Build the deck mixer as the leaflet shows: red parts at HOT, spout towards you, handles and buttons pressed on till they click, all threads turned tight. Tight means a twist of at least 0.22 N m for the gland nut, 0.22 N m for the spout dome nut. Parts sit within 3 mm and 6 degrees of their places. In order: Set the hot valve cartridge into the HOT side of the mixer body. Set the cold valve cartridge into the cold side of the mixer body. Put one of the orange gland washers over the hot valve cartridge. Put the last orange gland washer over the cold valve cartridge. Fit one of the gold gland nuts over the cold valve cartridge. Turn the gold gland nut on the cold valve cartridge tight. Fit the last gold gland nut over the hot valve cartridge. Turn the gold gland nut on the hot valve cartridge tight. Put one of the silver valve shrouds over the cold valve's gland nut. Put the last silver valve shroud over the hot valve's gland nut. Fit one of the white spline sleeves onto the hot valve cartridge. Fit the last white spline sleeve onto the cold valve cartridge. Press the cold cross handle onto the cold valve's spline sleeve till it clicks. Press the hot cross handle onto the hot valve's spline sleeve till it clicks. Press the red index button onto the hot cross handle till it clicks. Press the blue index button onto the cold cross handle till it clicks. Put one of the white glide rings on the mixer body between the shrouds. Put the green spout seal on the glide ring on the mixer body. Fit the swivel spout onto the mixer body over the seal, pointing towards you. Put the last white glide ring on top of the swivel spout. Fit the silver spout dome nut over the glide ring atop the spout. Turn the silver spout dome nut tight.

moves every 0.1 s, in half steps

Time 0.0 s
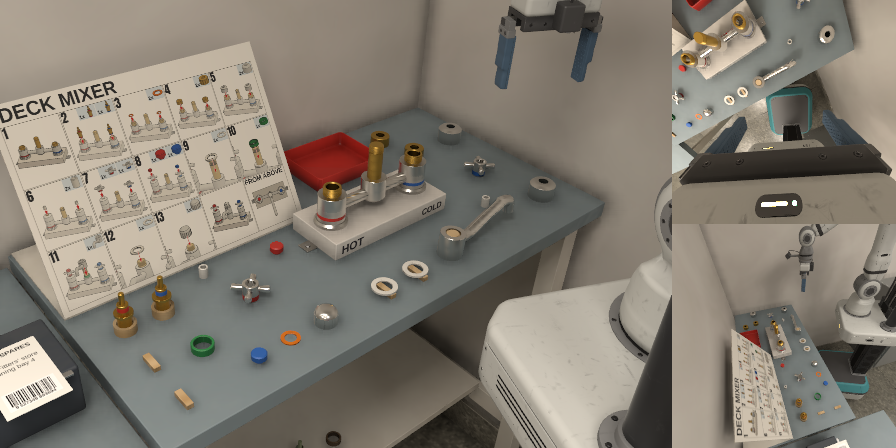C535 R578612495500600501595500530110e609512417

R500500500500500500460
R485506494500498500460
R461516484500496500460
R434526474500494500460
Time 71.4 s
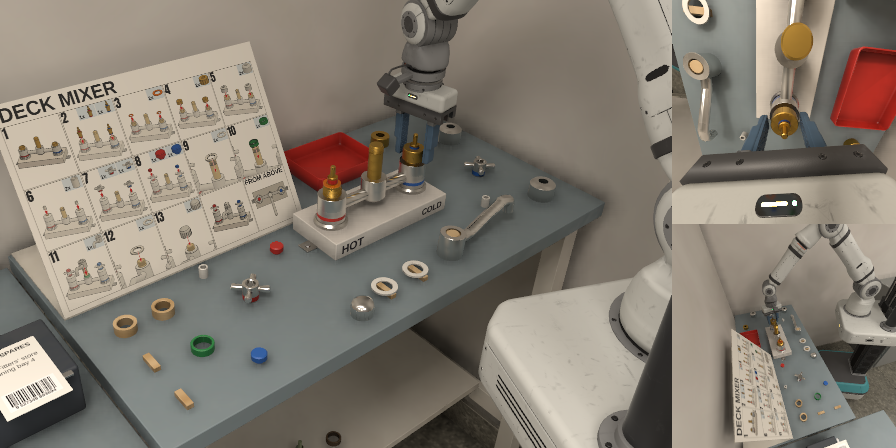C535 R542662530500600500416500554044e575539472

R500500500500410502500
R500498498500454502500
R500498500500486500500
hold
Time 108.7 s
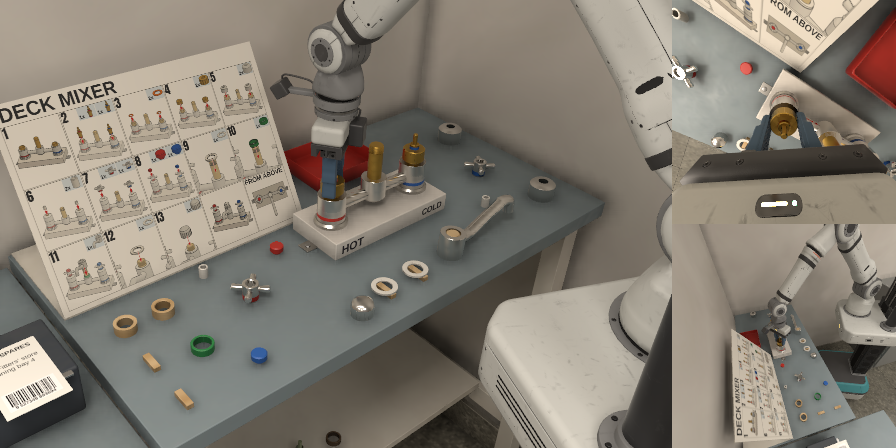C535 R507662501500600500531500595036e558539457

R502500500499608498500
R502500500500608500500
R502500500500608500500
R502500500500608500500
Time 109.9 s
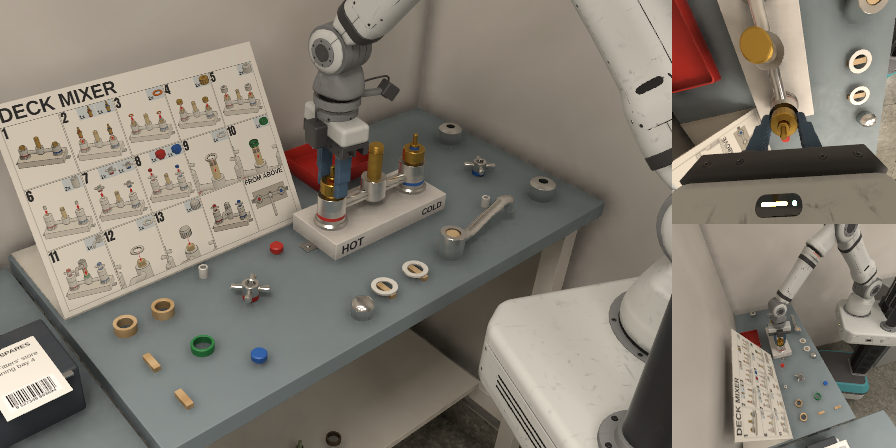C535 R507662501499600500546501411036e558539457

R502500500499608498500
R502500500499608498500
R502500500499608498500
R502500500499602498500
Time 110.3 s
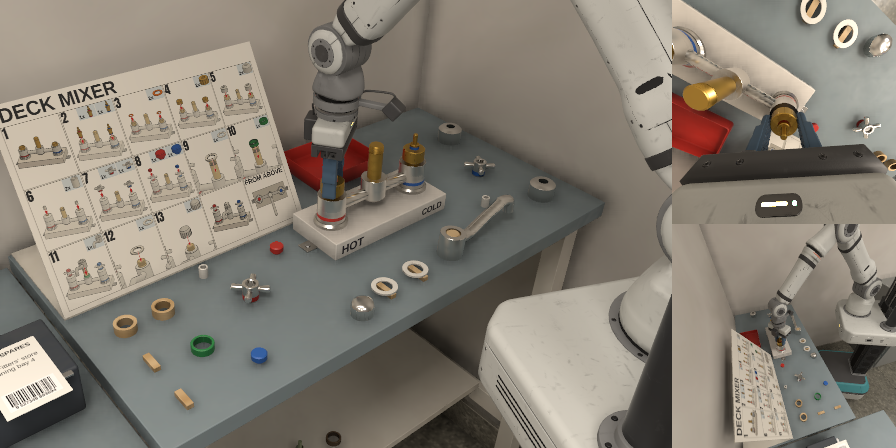C535 R507662501500600501470500405036e558539457

R502498500498566500500
hold
hold
hold
R500498500498500500510
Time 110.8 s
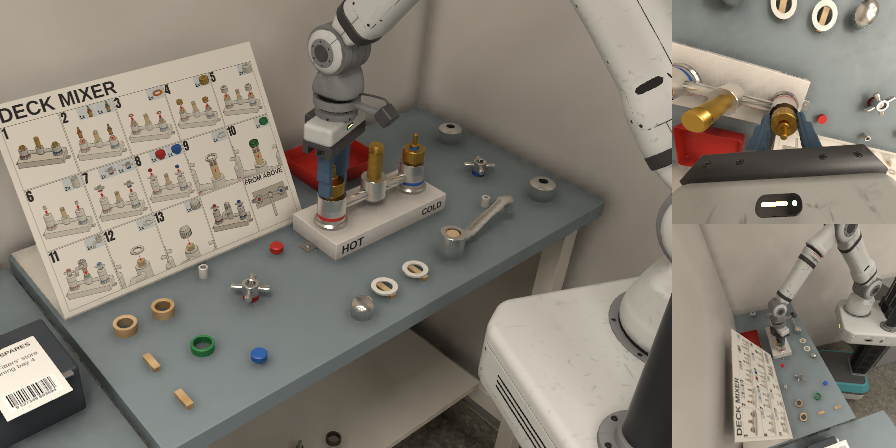C535 R507663501500600501452500412036e558539457

R500498500498500500508
hold
R500500500
R500500500500476500500
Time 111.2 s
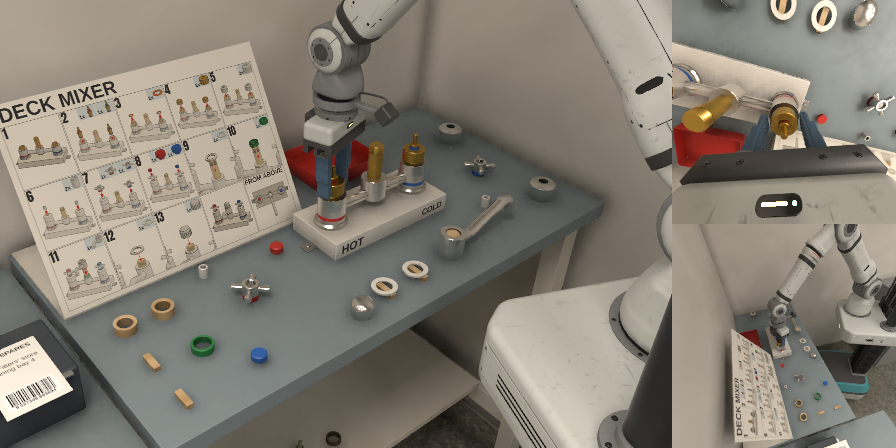C535 R507662501500600500452500412044e558539457

R500500500500434500500
R500500498500402500500
R500500498500392502500
R500498500500392502500
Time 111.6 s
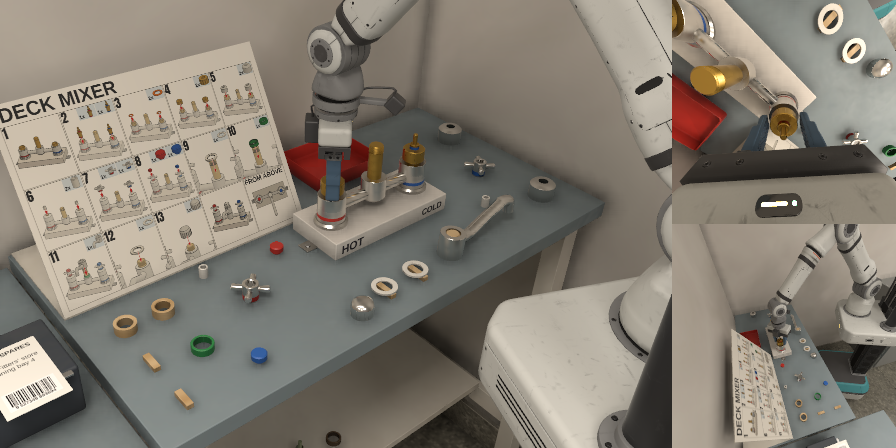C535 R507663501500600500500500400044e558539457

R500498500500392502500
R500500500500392500500
R500500500500392500500
R500500500500392500500
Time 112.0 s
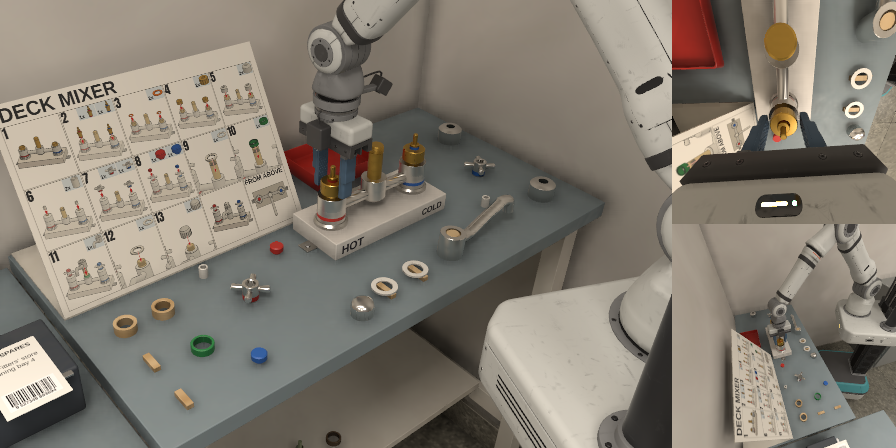C535 R507662501500600500570500429044e558539457

R500500500500392500500
R500500500500392500500
R500498500500392502500
R500498500500392502500
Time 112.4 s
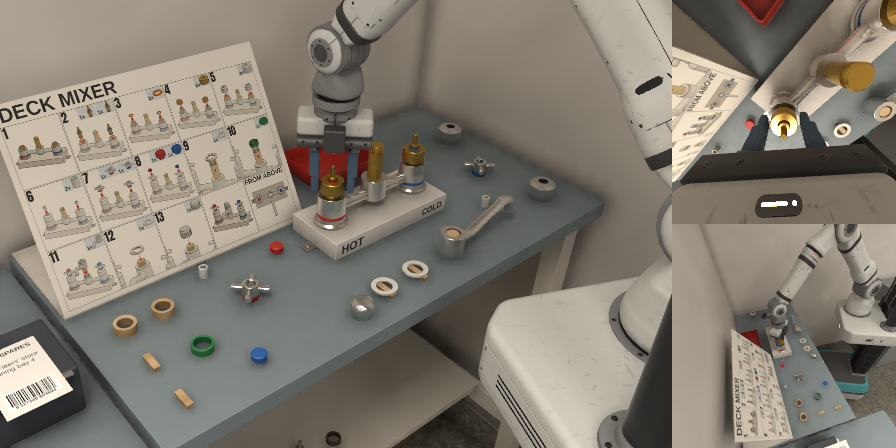C535 R507662501500600500600500509044e558539457

R502500500500392500500
R500500498500392500500
R500500498500392500500
R500498500500392500500
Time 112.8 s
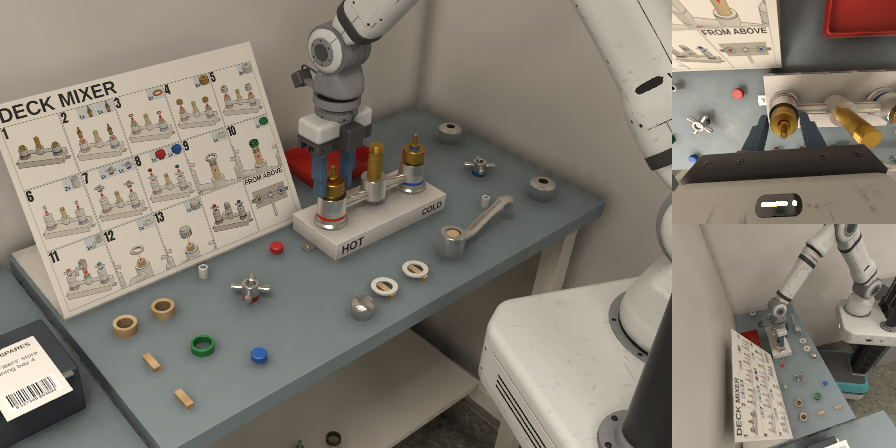C535 R507662501500600500572500570044e558539457

R500500500500392500500
R500500500500392500500
R500500500500392500500
R500498500500392500500
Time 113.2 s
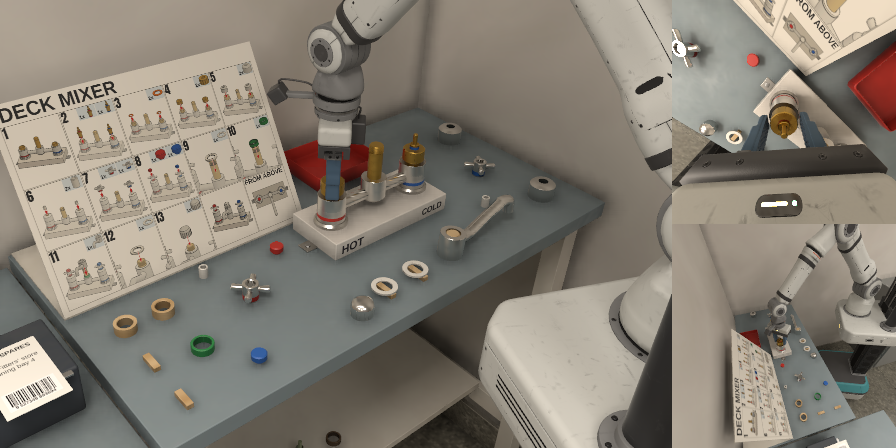C535 R507662501500600500492500600044e558539457

R500500500500392502500
R500500500500392502500
R502500500500392500500
R500498500500392500500
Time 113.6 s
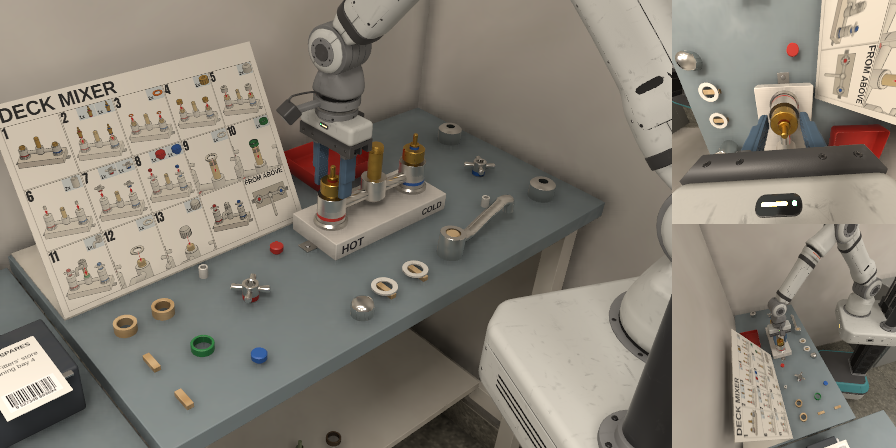C535 R507662501500600500431500572044e558539457

R500498500500392500500
R500500500500392500500
R500500500500390502500
R500500500500414502500
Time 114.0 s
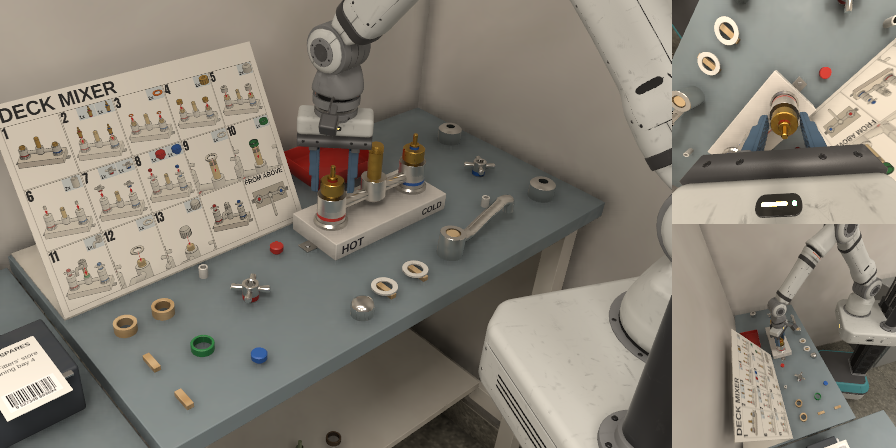C535 R507662501500600500400500492044e558539457

R500498500500458500500
R500500498500488500500
hold
hold
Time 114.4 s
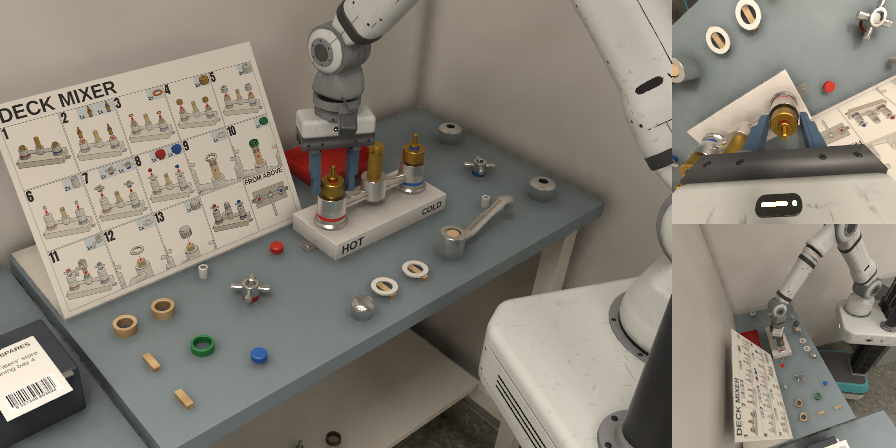C535 R507662501500600500404500473044e558539457

hold
R500498500500500500484
hold
hold
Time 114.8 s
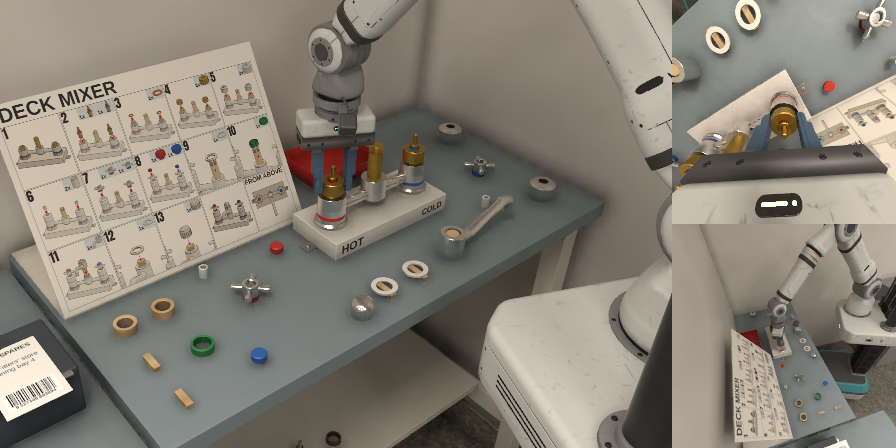C535 R507662501500600500404500473036e558539457

hold
R502500500500524500500
R502500500500566498500
R502500500500596498490
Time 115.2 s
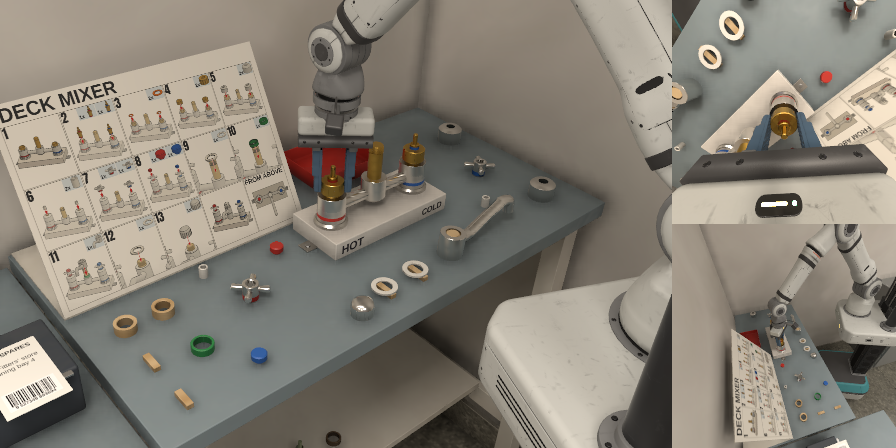C535 R507662501500600500400500503036e558539457

R502500500500608498500
R502500500500608498500
R502500500500608498500
R502500500500608498500
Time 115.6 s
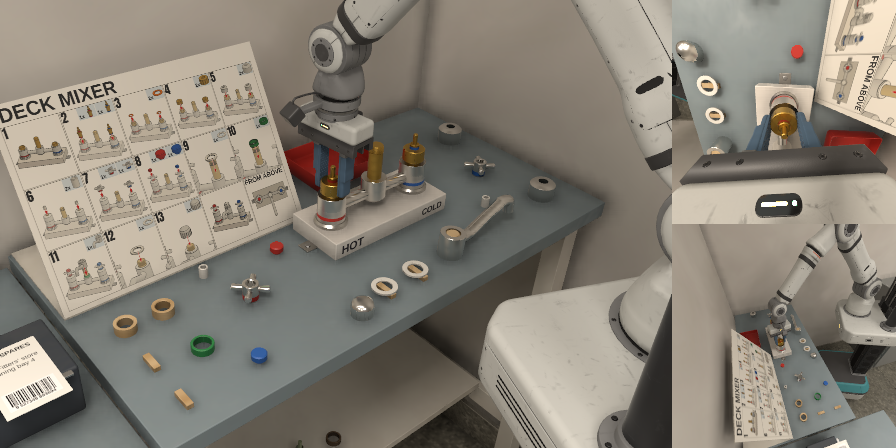C535 R507662501499600500431499573036e558539457

R502500500499608498500
R502500500499608498500
R502500500499610498500
R502500500499610498500
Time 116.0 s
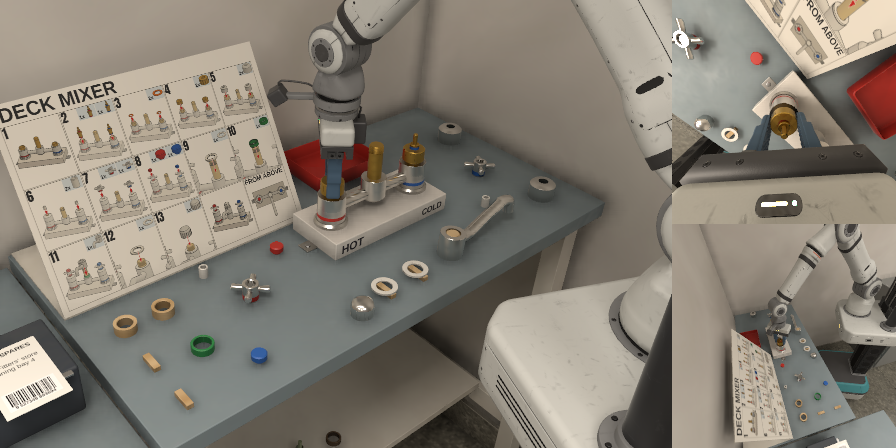C535 R507662501499600501503499600036e558539457

R502500500499608498500
R502500499499608498500
R502500499498608500500
R502500499498608500500
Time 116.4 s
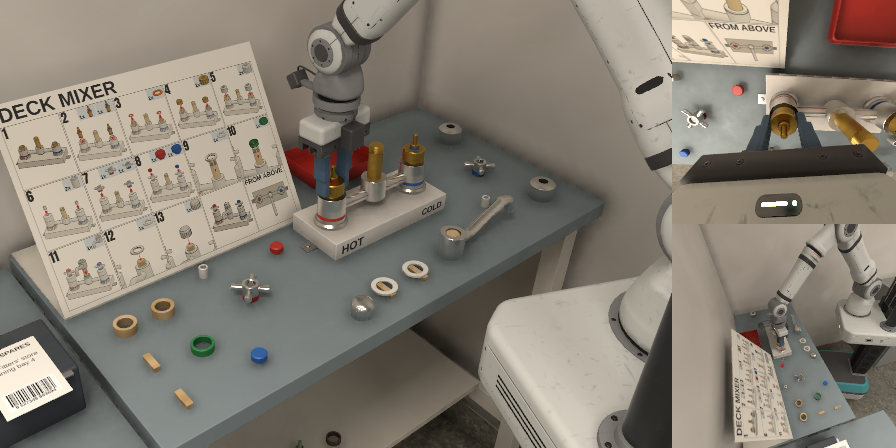C535 R507662501500600501565500576036e558539457

R502500499498608500500
R502500499498610500500
R502500499498610500500
R502500499498608500500
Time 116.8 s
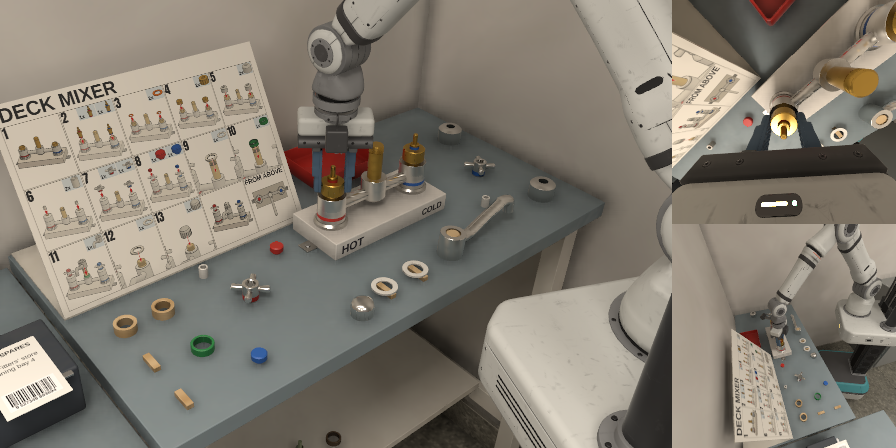C535 R507662501500600501600500507036e558539457

R502500499498608500500
R500500498498608500500
R500500498498608500500
R500500498498608500500
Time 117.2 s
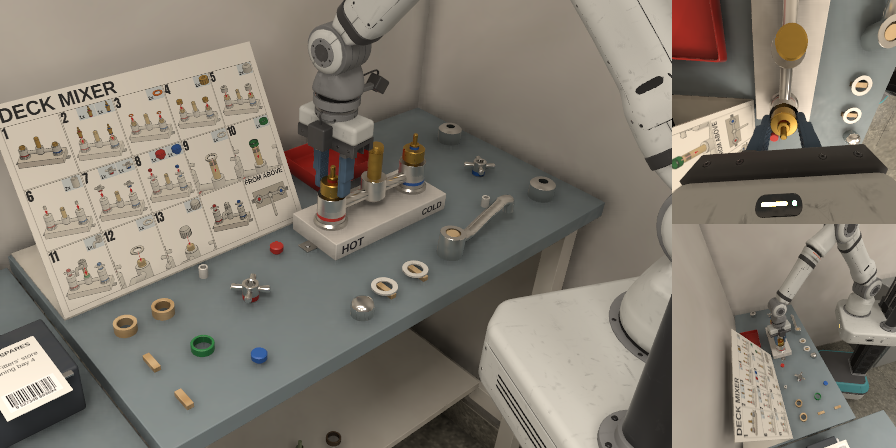C535 R507662501500600500569501428036e558539457

R500500498498610500500
R500500500498610500500
R500500500498610500500
R500500500500588498500
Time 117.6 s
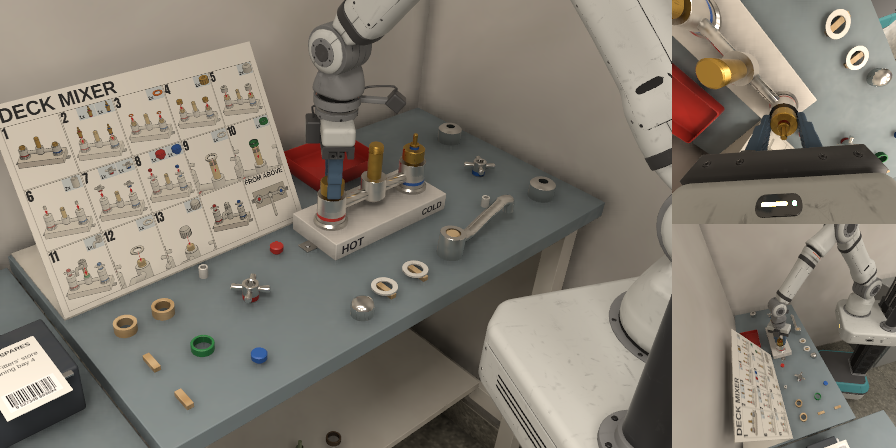C535 R507662501500600500501500400037e558539457

R500500500500548498500
R500500500500516500500
hold
hold
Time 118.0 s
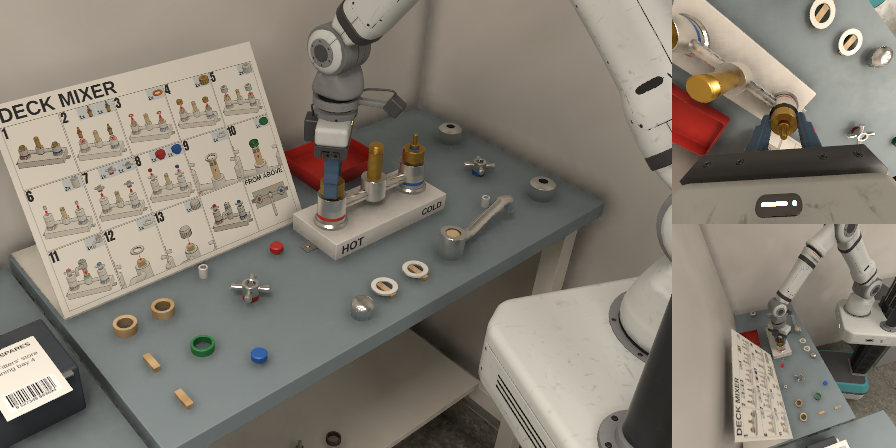C535 R507662501500600500489500401036e558539457

R500500500500520500500
R500500500500534500500
R500500500500528500500
hold
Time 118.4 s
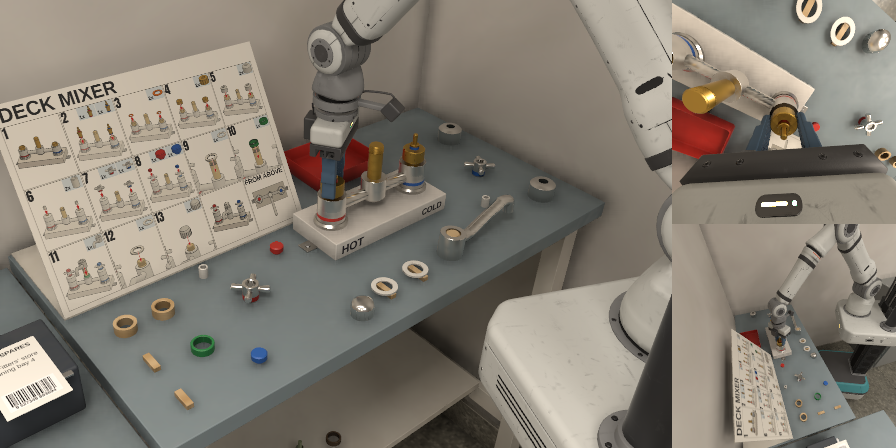C535 R507663501500600500475500403036e558539457

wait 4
R500502500
hold
hold
R500502500500520500500
R500502500500534500500
